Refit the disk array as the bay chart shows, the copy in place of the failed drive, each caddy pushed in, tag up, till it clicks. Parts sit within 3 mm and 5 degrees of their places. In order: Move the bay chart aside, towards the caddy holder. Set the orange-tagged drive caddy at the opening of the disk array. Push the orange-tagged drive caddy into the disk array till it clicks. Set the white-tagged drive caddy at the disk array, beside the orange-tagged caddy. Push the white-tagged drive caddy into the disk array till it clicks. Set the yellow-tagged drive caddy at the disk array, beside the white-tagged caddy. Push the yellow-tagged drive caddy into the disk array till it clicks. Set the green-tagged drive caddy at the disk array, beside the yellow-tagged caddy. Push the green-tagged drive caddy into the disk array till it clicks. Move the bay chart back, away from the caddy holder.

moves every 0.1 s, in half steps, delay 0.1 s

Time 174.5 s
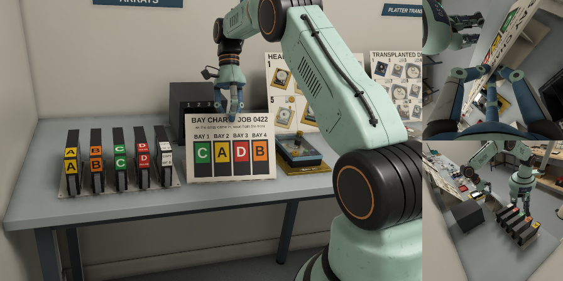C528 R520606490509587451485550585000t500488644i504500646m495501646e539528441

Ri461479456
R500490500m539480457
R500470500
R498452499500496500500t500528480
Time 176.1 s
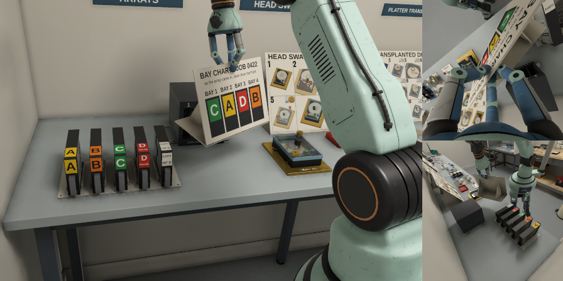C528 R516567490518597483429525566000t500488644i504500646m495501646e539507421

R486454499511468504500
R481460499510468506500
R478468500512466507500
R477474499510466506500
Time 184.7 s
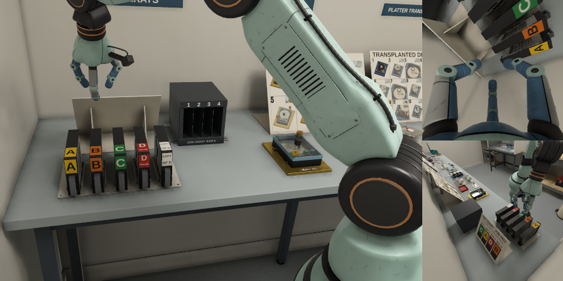C528 R433583467491594534419513443045t500469647i527515647m473516647e511511400

R495560464496534511500
R497574464496532511500
R497582469496526509500
R499576476497520507500
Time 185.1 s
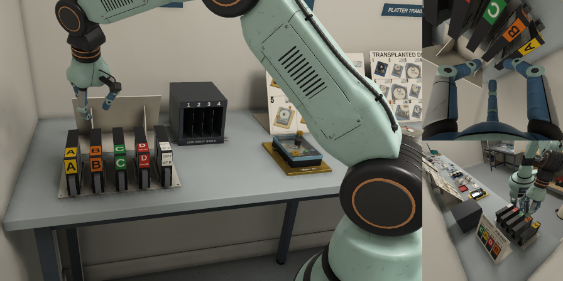C528 R432596459491594534407504464045t500469647i527515647m473516647e509512397

R498558484498514506500
R499534491499508504500
R500516496
hold
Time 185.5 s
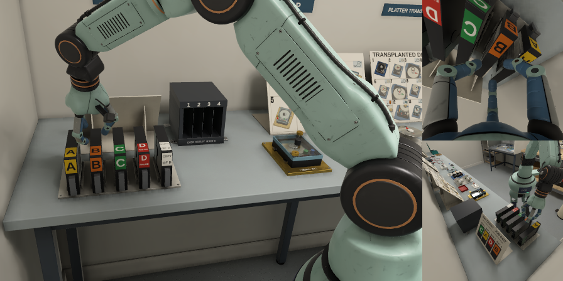C528 R431607456491594533404500473045t500469647i527515647m473516647e507514397

hold
hold
R496516511
R494534521
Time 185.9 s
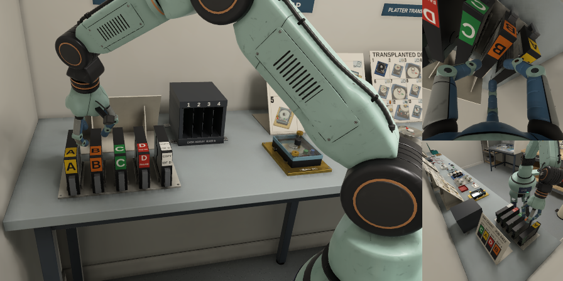C528 R431610458491594533404500473045t500469647i527515647m473516647e506515398

R492544525
R493544519499500502500t500506500i494497500m505497500
R495540513t500512500i489494500m510494500
R496532509t500501500i489494500m510494500
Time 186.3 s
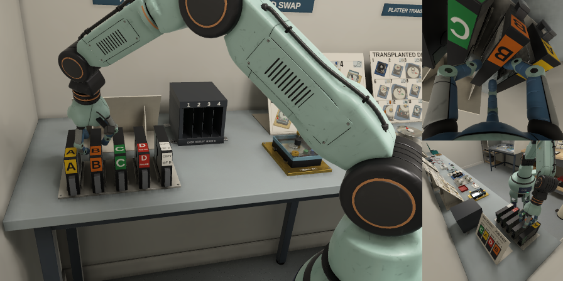C528 R430618461490594533404499473038t500472647i522513647m477514647e503521402

R498520506t500507497i493495497m507495497
Rt500522489i481486486m519486487
Rt500536480i470479474m530480475
Rt500539476i470477472m530478473
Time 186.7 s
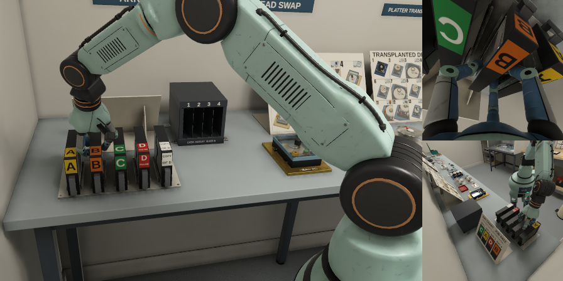C528 R429621462490594533404499473019t500473646i506511641m493511641e502522402

R500494500t500541475i481477481m519477481
R500476500t500539476i483476482m517477482
R500452500t500538477i484475482m517476482
R501422498500500500500i484474481m516475482
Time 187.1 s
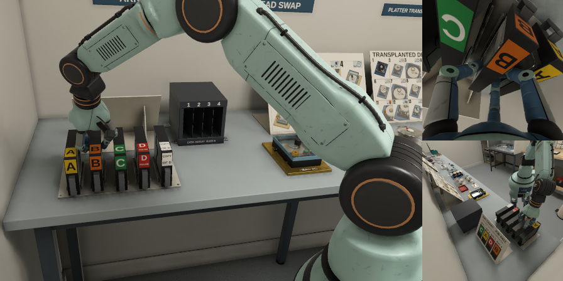C528 R429616462490594533404499473018t500473646i505511641m494511641e503521402

R501406498
R504392501t500539476i485474482m514475483
R513392505
R534404511i487473483m512474484
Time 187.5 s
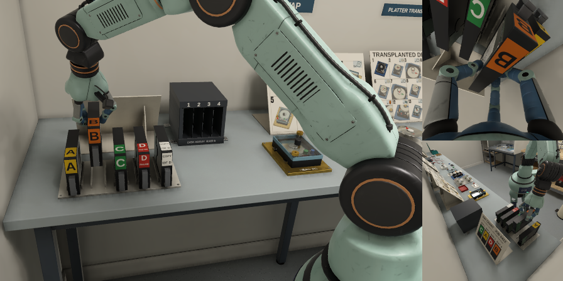C528 R430595462490594533404499473018t500473646i505510641m494510641e509513399

R557424520
R579452529t500540475i488472483m511474484
R591476536502500501500i489472484m510473485
R597492538
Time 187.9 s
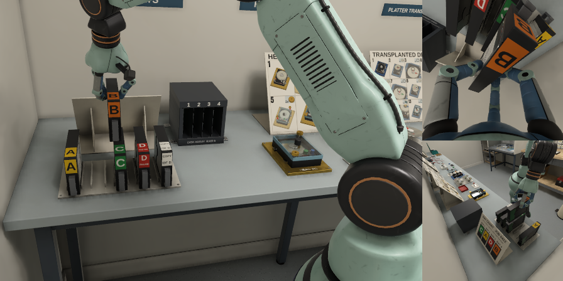C528 R446585468489594533404499473018t500472646i505510641m494510641e520503398

R598500536i491471484m509473485
R596508535501500498500i492471484m508472485
R596514535503500499500
R596522535
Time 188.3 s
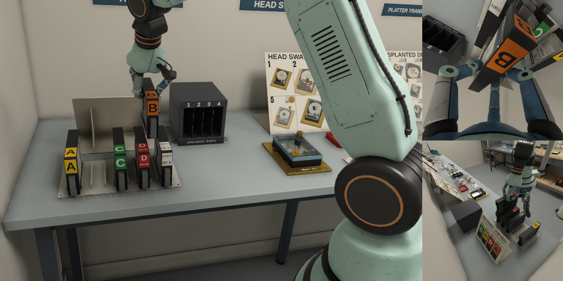C528 R467587476489593534404499473018t500472646i506510641m494510641e531497397

R594530535
R589538535t500541474i492472485m507472486
R587542534
R586544532503502499500
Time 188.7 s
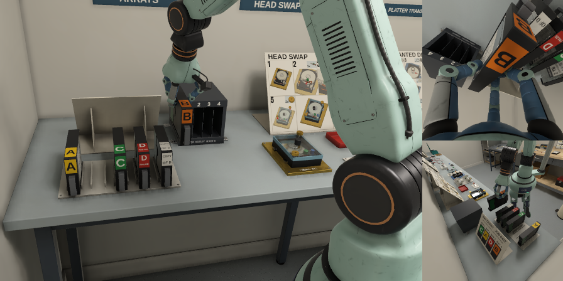C528 R487596484489593534404499473018t500472646i506509641m494509641e537495400

R586546532
R586548532
R585548531501500498500
R581546530
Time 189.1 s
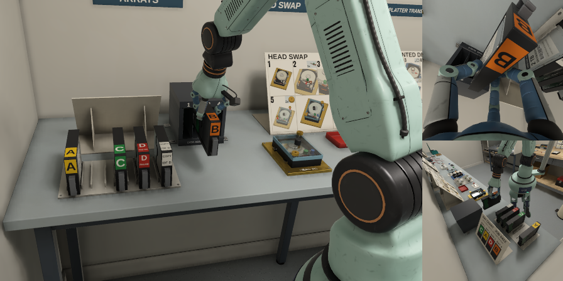C528 R506607491489593535404499473018t500472646i506509641m494509641e541496406

R570540530503500499500
R548532530t500542473i493472486
R524520527
R509510516
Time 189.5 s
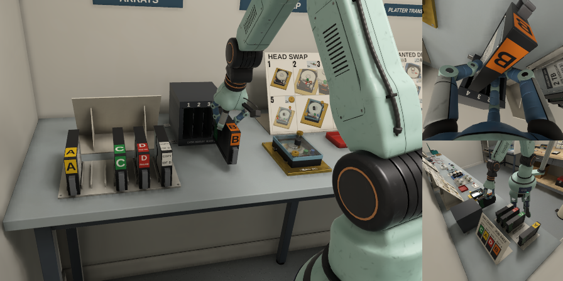C528 R517615498490593536404500473018t500472646i506509641m494509641e542500413

hold
Rt500542472m506473487
hold
hold
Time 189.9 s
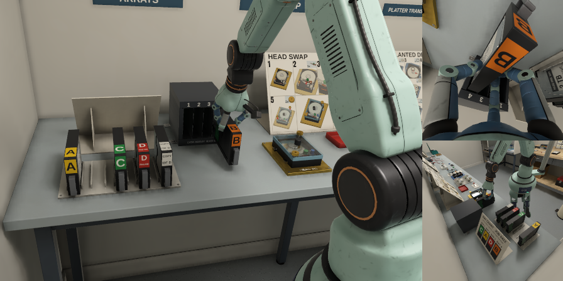C528 R517616498490593536404500473018t500472646i506509641m494509641e542500413

hold
R497496507499500502500
R492496514497500503500
R493496517497500503500
R495496517
